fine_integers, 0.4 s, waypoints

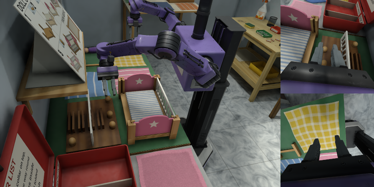R 349 -370 162, 0 0 -100, -100 -9 0, 43. L 524 271 171, -9 81 -58, 99 11 0, 26. Base. Camera 511 1031 793, -13 -76 -63, -99 12 5
34929,-37002,16189,23135,-21230,0,4343,52375,27057,17109,-15421,-17164,-7982,2606,0,0,0

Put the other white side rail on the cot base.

34958,-37003,16178,23133,-21229,1,4343,60378,28748,12399,-15325,-17154,-8029,2606,-19,0,-7
